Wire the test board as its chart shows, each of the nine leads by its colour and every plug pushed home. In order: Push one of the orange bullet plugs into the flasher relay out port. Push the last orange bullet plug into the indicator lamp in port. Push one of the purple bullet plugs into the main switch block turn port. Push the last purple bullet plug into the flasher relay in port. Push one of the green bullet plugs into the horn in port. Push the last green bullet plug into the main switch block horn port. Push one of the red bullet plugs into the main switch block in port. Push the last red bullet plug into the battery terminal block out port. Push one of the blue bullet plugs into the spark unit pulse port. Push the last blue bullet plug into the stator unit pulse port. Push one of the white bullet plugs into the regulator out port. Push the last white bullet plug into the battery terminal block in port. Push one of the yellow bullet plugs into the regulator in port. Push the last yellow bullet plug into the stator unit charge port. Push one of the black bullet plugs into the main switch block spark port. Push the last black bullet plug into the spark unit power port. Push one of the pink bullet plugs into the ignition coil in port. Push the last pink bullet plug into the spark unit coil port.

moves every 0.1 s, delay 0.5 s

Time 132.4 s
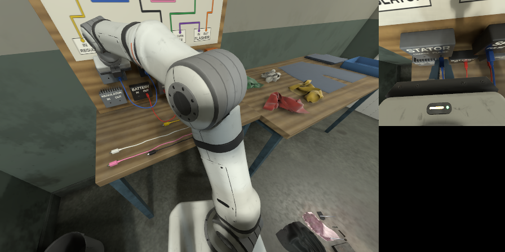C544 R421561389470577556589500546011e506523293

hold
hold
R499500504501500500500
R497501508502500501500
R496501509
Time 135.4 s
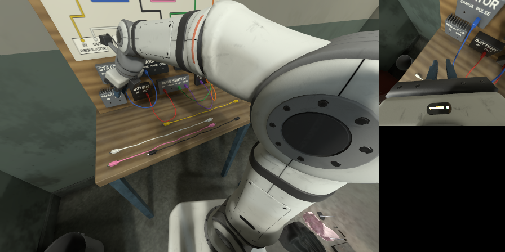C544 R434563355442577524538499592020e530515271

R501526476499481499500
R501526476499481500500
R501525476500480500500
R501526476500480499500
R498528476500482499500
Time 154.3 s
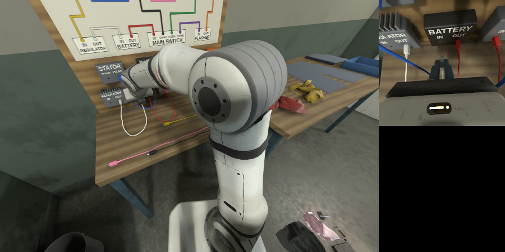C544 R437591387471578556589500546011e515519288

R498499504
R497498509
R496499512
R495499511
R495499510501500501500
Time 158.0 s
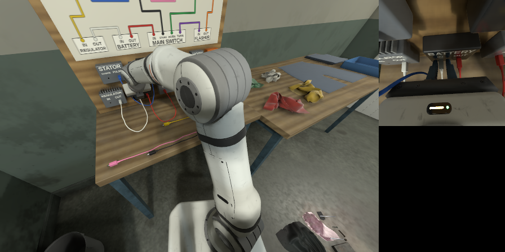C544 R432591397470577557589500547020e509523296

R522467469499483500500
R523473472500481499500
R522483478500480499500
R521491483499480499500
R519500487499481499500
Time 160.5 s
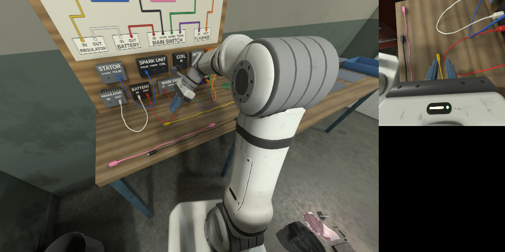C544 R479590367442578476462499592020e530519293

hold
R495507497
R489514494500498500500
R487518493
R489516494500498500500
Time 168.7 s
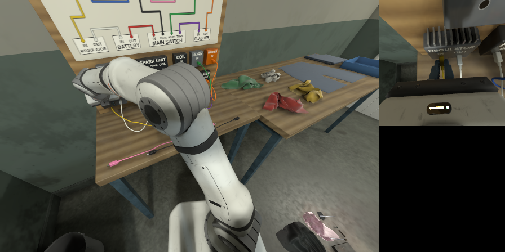C544 R402591380470577557589500546011e494528295

R500498498
R504493492
R508486485501502500500
R515480477501507500500
R521478472500512500500
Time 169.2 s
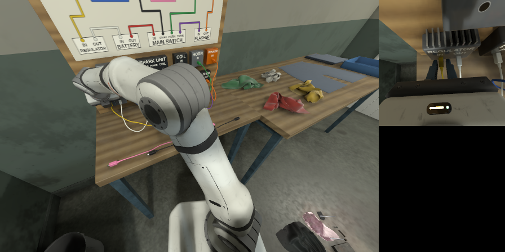C544 R402591381471577556589500546020e494528295

R523478471499516500500
R523480474499518500500
R523483476499519499500
R525485477500520499500
R526488480500520500500
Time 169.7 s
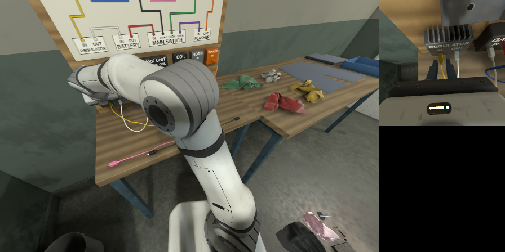C544 R405586375473576558591500542020e498525290

R527492484499519500500
R530495489499519500500
R531499491499519500500
R533503495499519500500
R535506499500519500500
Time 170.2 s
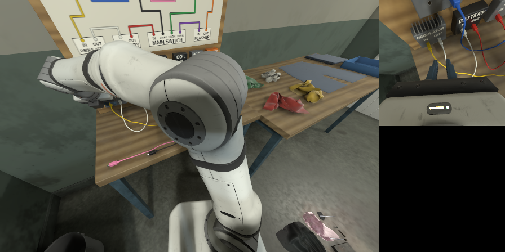C544 R417576362492577563599500513020e504521282

R536509502500519499500
R537512504499519499500
R537512505499519500500
R537512504500519500500
R537512504500519500500
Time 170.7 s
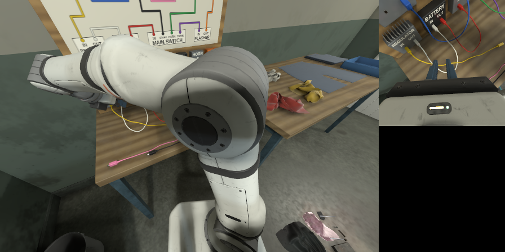C544 R433575356513578562598501479020e508519279

R537512504500519500500
R537512504499519500500
R536512503499519500500
R536512503500519500500
R536512503500519500500
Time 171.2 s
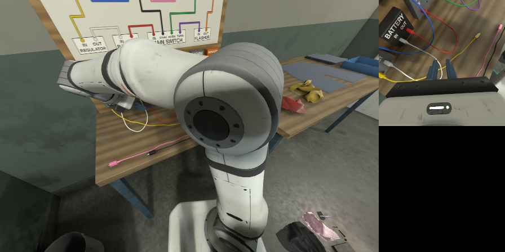C544 R452580358533578554585500447020e511519280

R536512503500519500500
R536513504499518500500
R536515504499516500500
R534517505500513500500
R527516505500508500500
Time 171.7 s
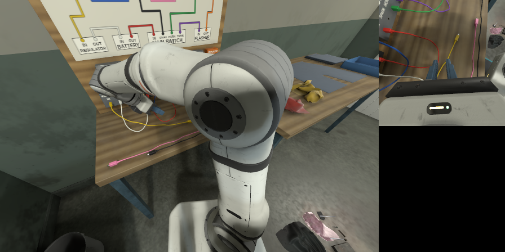C544 R471587360548578539563500422020e514518282

R519513505500504500500
R510508503
hold
hold
hold
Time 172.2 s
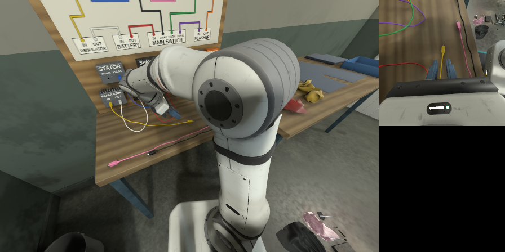C544 R489594362557579522537500407020e516518285

R503504501500503500500
R507509503500506500500
R511514505500509500500
R512515504500510500500
R511513503500509500500
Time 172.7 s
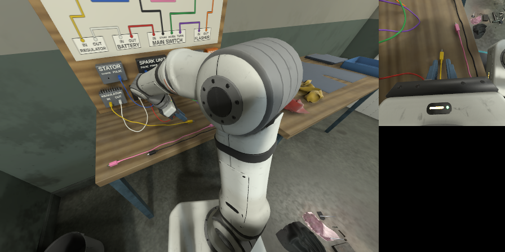C544 R494598363558579520533500406020e517518286

R508510503500506500500
R505508502500503500500
R503508501
R502505500
hold
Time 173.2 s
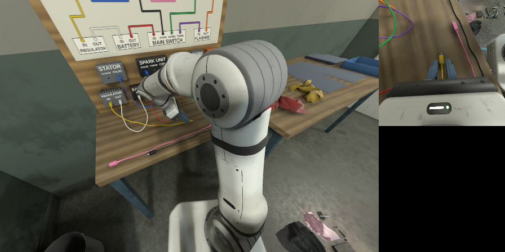C544 R499604365560579513521500402020e516520290

R501504500500500500480
hold
hold
hold
hold
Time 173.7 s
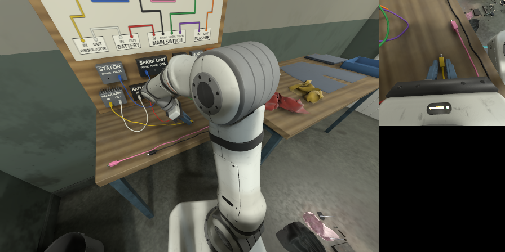C544 R501606366561579510517500401020e515520292

R501504502
R499499502
R494489500
R486476495500496500500
R477467486500490500500
R472467480500485500500
R470470477500482500500
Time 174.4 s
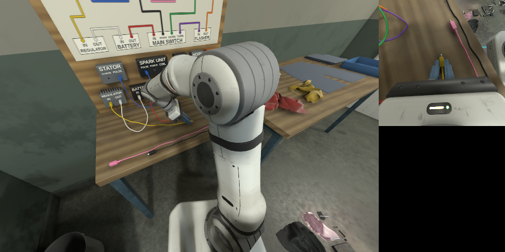C544 R501606365561579510516500401011e515520293

R470474476500481500500
R470476475500480500500
R470476475500480500500
R470475475500481500500
R469475475500481500500
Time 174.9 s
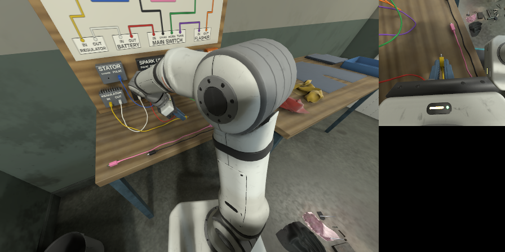C544 R492595360559579518529500404011e517518285

R469476475500480500500
R469476476500480500500
R469477478500480500500
R470479482500481500500
R470481488500481500500
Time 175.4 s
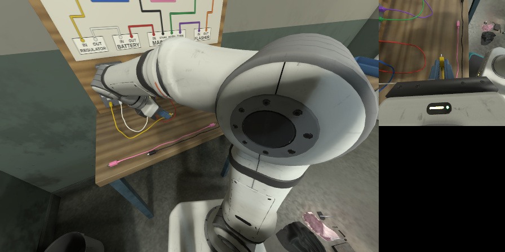C544 R477582348550578537560500420011e522516274

R470483494500480500500
R470484500500480500500
R471487506500480500500
R472489511500480500500
R472492517501480500500
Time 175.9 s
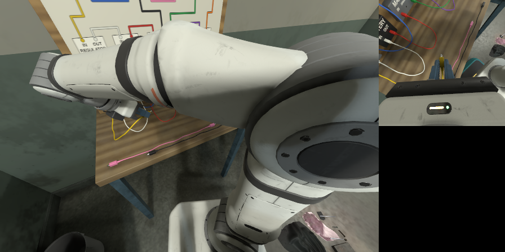C544 R461570336534578553584500446011e526515269

R472494523501480500500
R472496529501480500500
R474497533500480501500
R474499536500480501500
R474500538501480500500
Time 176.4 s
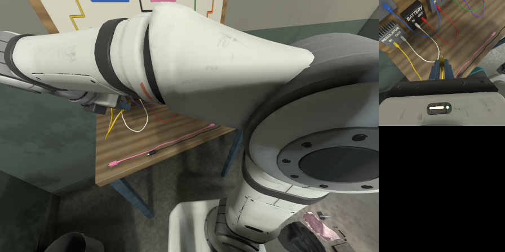C544 R445562336513578561598500479011e525515269

R473500539501480500500
R473500540500481500500
R475501539500483501500
R478502535501488501500
R482502530501493501500
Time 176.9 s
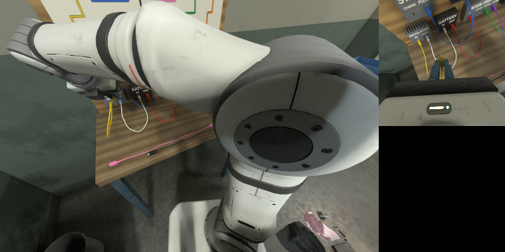C544 R431560351491578562599500514011e519516273

R486502524500497500500
R491502517
hold
hold
hold
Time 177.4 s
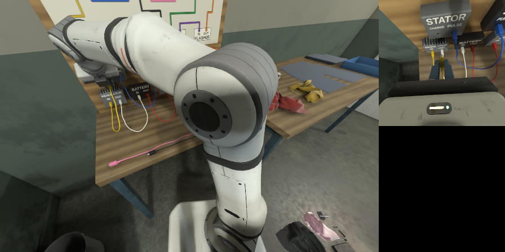C544 R418561371473578557590500543011e510520283

R500500500
hold
hold
R498499505
R496499509
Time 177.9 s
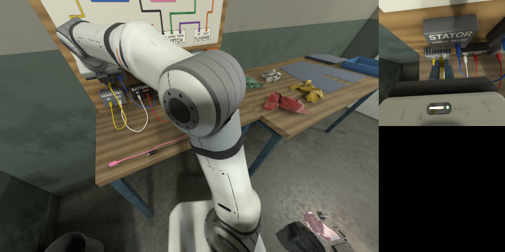C544 R414561378471577556589500546011e505522289

R495500511
R496499509
R497499509501499501500
R496499509
R496499508501500501500
R496501510501501500500
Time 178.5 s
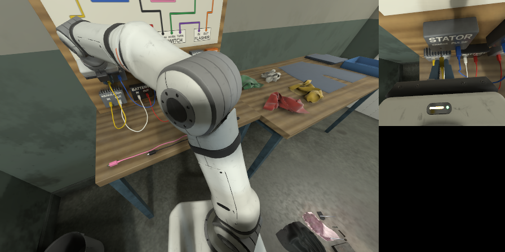C544 R413561380471578556589500546011e503523290

R495501511
R495501511
R499501505
R501501500501500500500
R501501499
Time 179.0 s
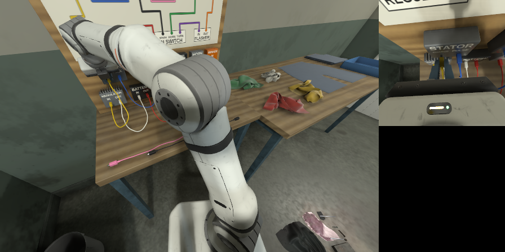C544 R411561384470577556588501547011e501525293

hold
hold
R499501504500500500500
R497501508501500501500
R496501509
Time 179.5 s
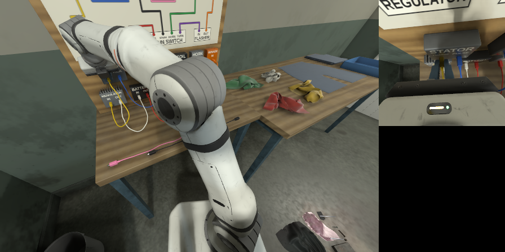C544 R410561385470577556589500546011e500526294

hold
R498501506
R499501504502500500510
R499501503501500500509
hold
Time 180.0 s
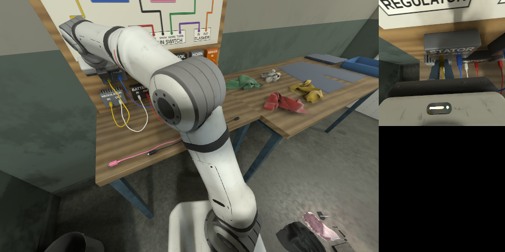C544 R410561385470577556588500547011e499526295

hold
R501498498
R504493492
R509487483500498500500
R516486471500492500500
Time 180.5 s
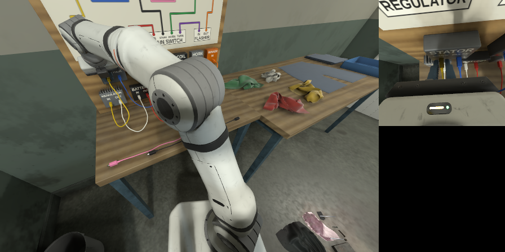C544 R410561386471578556589500547020e499526295

R522490465500487500500
R525494463500483500500
R524499464500481500500
R523503466499480500500
R524505467499480499500
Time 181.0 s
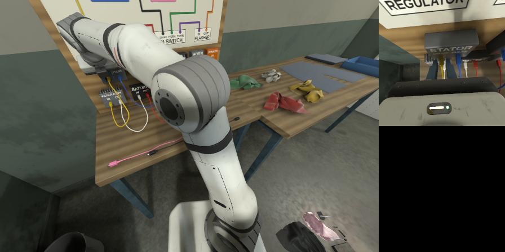C544 R412558382470577556588500547020e502524292

R525509470499480499500
R525512472500480499500
R526516475500480499500
R527519477499480499500
R528522478499480499500
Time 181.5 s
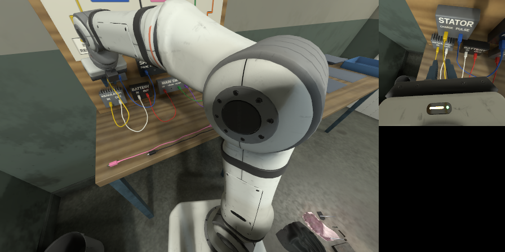C544 R423556364455577545570500571020e521516278

R528523479500480499500
R528523479500480499500
R528524479500480499500
R528524479500480499500
R529524479500480499500
